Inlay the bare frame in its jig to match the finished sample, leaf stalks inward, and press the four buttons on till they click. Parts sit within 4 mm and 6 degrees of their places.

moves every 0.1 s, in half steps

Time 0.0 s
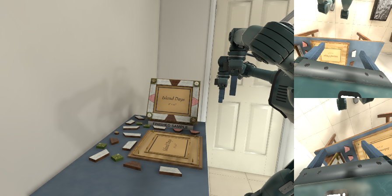C511 R606555532500600500458500409110e661513582 L586534449501600500459500409110e576490375

R500500500500500500460
R485506494500512500460
R463516484500532500460
R438526471500554500460
R417530464500572500464
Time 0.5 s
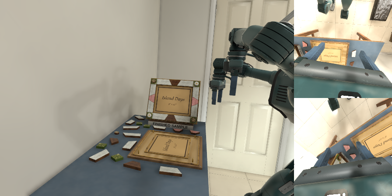C511 R599558528500600500438500421080e653513579 L586534449501600500459500409110e576490375

R415532461500578500500
R422532464500572500500
R438526473501552503500
R454518480501532503500
R472510488499516502500e479496482
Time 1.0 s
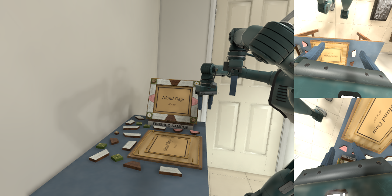C511 R579566520501600500406501467053e637515568 L586534449501600500459500409110e576490375

hold
R498500499
R500500500500500500500
hold
hold
R500494500e500494500 L500494500e500494500
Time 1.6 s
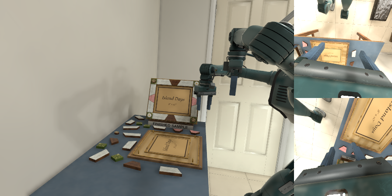C511 R578566519500600500405500468053e636514567 L586534449501600500459500409110e576491375

R500480500e500480500 L500480500e500480500
R500464500e500466500 L500464500e500466500
R500454500e500458500 L500456500e500458500
R500454500e500456500 L500456500e500456500
R500462500e500460500 L500462500e500458500
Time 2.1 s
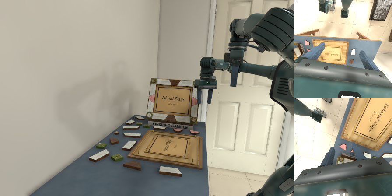C511 R578557519500600500405500468053e636505567 L586524449501600500459500409110e576481375

R500478500e500472500 L500476500e498472499
hold
L500500500
hold
hold
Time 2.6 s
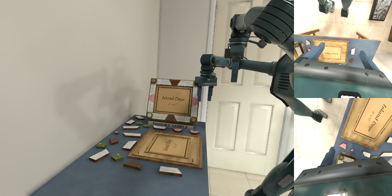C511 R578554519500600500405500468053e636502567 L586521449501600500459500409110e575478375

hold
B506498502
B516494506
B529489511
B540484516
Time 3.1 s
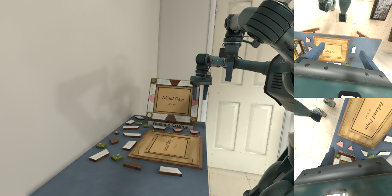C511 R570554523500600500406500466053e629502571 L580521453501600500461501408110e572478378

B548481519
B554480522
R500500500 B557479523
B558478523
B556479522
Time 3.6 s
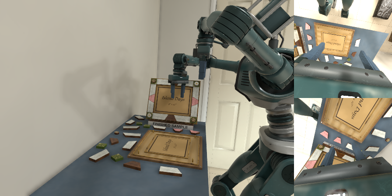C511 R541554537500600500409500458053e596502589 L556521468501600500469500405110e556478391

B550481520
B542484517
B532488513
B521492508
B509496503
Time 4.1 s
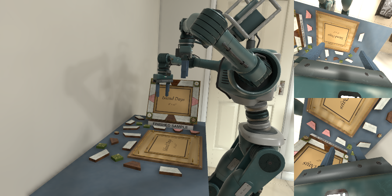C511 R522554544500600500411500454053e572502600 L541521476501600500474500403110e543478401

B503496501
B504490500
B508485500
B509485500
hold
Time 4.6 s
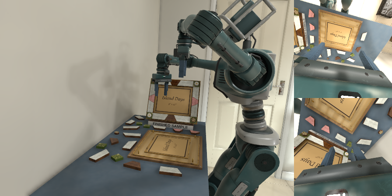C511 R521554551500600500411500454053e571502606 L540521483501600500474500403110e542478406

B501498500
B500500500
B501499500
B502497500
B502496500
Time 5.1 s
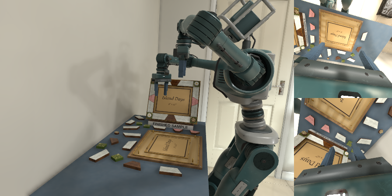C511 R521554551500600500411500454053e570502607 L540521483501600500474500403110e541478408

B502495500
B503495500
B503494500
B504494500
B504493500
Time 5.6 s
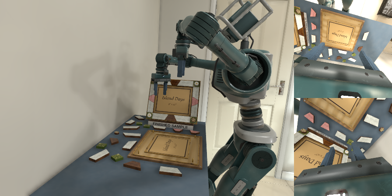C511 R520554554500600500411500454053e569502611 L539521486501600500474500403110e540478411

B504493500
B504492500
B504492500
B505491500
B505491500
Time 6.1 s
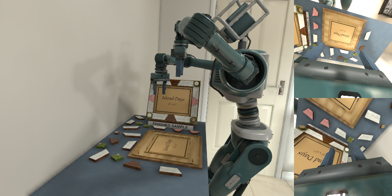C511 R519554559500600500411500454053e568502616 L538521491501600500474500403110e539478416

B505491500
B505491500
B505491500
B505491500
B505490500
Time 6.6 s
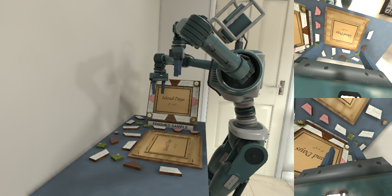C511 R518554565500600500411500454053e567502621 L537521497501600500474500403110e538478421

B505490500
B505491500
B505492500
B504492500
B504492500
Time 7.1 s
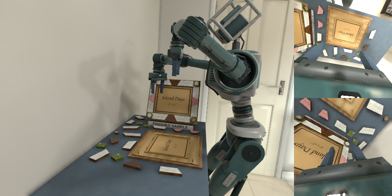C511 R517554571500600500411500454053e566502627 L535521502501600500474500403110e537478427

B504493500
B504493500
B504494500
B503494500
B502495500
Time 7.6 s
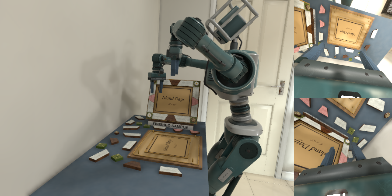C511 R516554575500600500411500454053e565502631 L534521506501600500474500403110e536478431

B502496500
B502497500
B502497500
hold
hold
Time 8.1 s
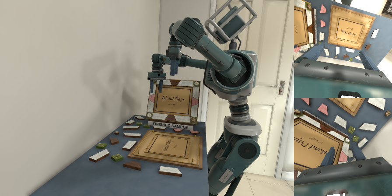C511 R515554576500600500411500454053e564502633 L534521508501600500474500403110e535478433

hold
hold
hold
hold
hold
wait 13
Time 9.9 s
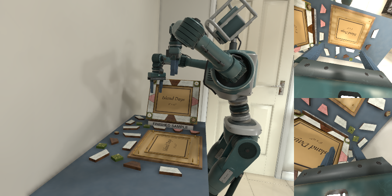C511 R515554576500600500411500454053e564502633 L534521508501600500474500403110e535478433

L482520486500482500460
L463544471500462500460
L446564455500442500460
L435574448500428500460
L431580444502422501466e519544456
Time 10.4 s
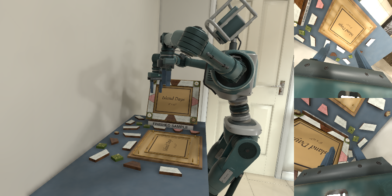C511 R515554576500600500411500454053e564502633 L521536497501600500522500403074e537486425

L431582444500422500500e519538462
L431580444500422500500e515536470
L430580446499422502500
L430582446499422502500
L431582444500424500500
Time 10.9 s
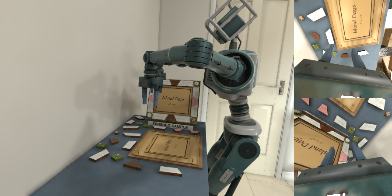C511 R515554576500600500411500454053e564502633 L502559482501600500582500443054e541497417

L431582444500422500500
L432582446499422502500
L432582446499424502500e491522505
L431582448499424502500e486518511
L433584449499422502500e479524519
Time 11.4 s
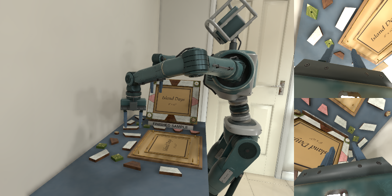C511 R515554576500600500411500454053e564502633 L484582467500600500599500514054e539504418

L436582451500424500500e474526526
L441578455502430501500
L448572464501440503500
L465556476499460502500
L479540489499478502500
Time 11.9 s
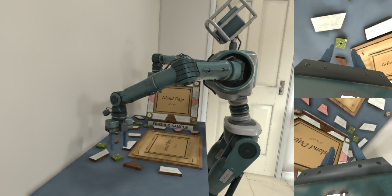C511 R515554576500600500411500454053e564502633 L471601456500600499578500562054e532512425

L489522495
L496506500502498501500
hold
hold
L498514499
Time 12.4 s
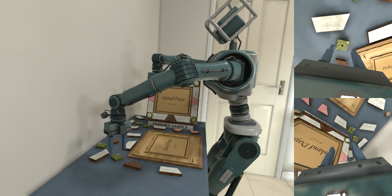C511 R515554576500600500411500454053e564502633 L470603456500600500577500564054e531513426

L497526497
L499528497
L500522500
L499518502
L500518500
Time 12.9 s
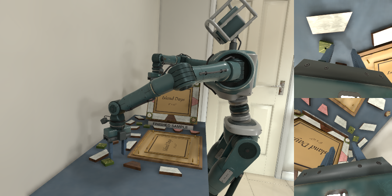C511 R515554576500600500411500454053e564502633 L470609455500600500577500564053e530517428

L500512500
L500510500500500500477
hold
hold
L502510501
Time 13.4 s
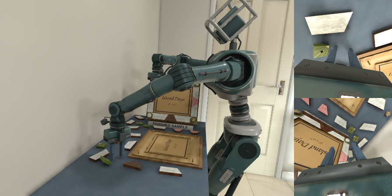C511 R515554576500600500411500454053e564502633 L470610455499600500577501564035e530517428

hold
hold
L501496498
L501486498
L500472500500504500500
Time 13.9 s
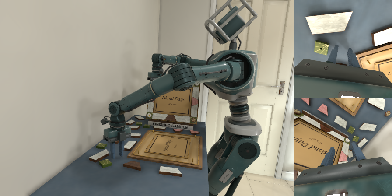C511 R515554576500600500411500454053e564502633 L470609455500600500577500564030e530517428

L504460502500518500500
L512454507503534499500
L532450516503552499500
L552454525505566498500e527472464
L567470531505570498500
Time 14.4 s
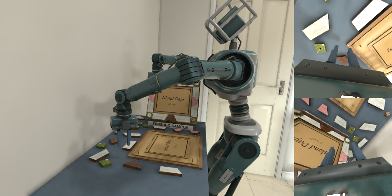C511 R515554576500600500411500454053e564502633 L478596459501600503597498524030e535511421

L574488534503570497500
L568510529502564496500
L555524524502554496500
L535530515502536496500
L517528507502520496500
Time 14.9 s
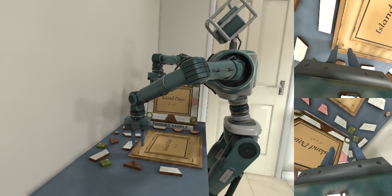C511 R515554576500600500411500454053e564502633 L493601466505600503597496476030e539511417

L506518502501508498500
hold
hold
L481484489500484500524
L461470474499468502500
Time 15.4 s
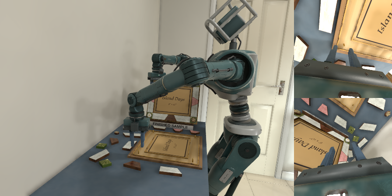C511 R515554576500600500411500454053e564501633 L491600464505600504598495482040e539512417

L437474455498452504500
L418486443497440503500e483494514
L410498437497434503500
L409506439497436503500
L418518443495442502500
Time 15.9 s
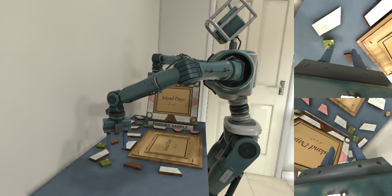C511 R515554576500600500411500454053e564502633 L468598449501600502593498537054e534512423

L431528453495450502500
L455534467497466501500
L477534483499480502500
L490522493
L496508498
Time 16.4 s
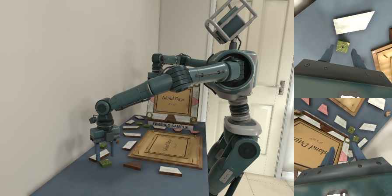C511 R515554576500600500411500454053e564502633 L459605442500600501582500557054e528519432

hold
L502500501498500499500
hold
L500500500
L500502500
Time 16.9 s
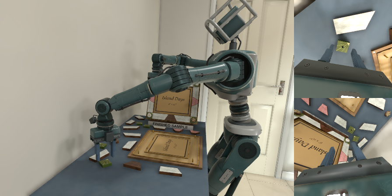C511 R515554576500600500411500454053e564502633 L459605442500600500582500557054e527519432

L500512500
L499522497
L499524497
L500520500
L500512500
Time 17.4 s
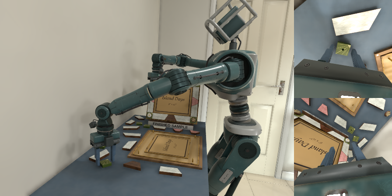C511 R515554576500600500411500454053e564502633 L459610442500600500582500557054e527522434

L500506500502500501476
hold
L500500500500500500500
L500500500
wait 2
L500498500
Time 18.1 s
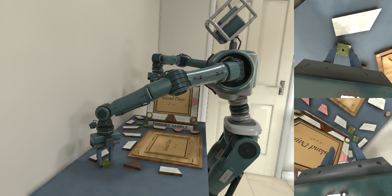C511 R515554576500600500411500454053e564502633 L459611442500600500582500557039e527522434

L500486500
L502472501500502500500
L510454507500516500500
L525444517503532499500
L553446538503548499500
